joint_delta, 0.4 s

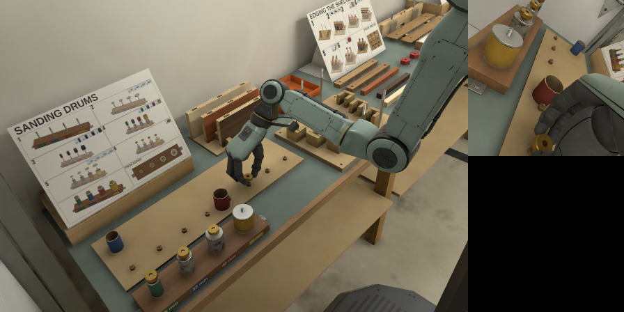R joints -7 7 98 35 -91 -66, 506 177 50, 0 0 -100, 21 98 0, 19, tips 20 36 148, 31 75 149, 8 74 150, -13 49 73. Torso joints 766. Base. Camera -126 736 815, 60 -49 -63, -68 -72 -9

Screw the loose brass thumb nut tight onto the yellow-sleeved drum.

R472522606515384553485t501516495i499493498m499492497r500501496 B500500500
